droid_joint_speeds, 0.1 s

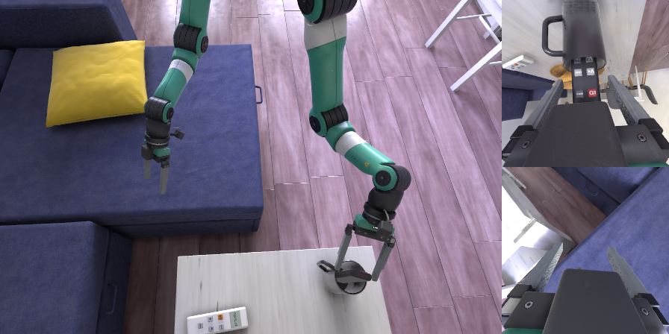R joints -30 32 57 0 -52 29, 498 83 54, 53 30 -79, 9 -95 -30, 80. L joints 75 21 93 -147 74 -39, 258 659 169, 66 42 -62, -54 84 0, 80. Torso joints 26. Base. Camera 499 507 904, -29 -28 -92, -74 67 3

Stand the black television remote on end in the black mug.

[0.00, 0.00, 0.00, 0.00, 0.00, 0.00, 0.00, 0.24, -0.08, 0.74, 0.09, 0.66, 0.20, 0.00, 0.000, 0.000, 0.000, 0.00]
